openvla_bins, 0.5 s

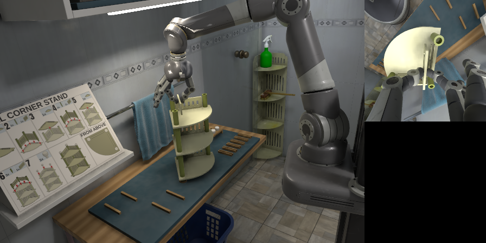R -14 -96 1231, 1 83 55, -99 8 -10, 0, tips 0 -13 175, 30 98 175, 0 10 177, -30 95 176. Base. Camera 802, -9 -90 -42

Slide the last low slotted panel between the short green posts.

115 130 127 128 127 130 0 128 128 128 128 128 128 128 128 128 128 128 128 128 128 128
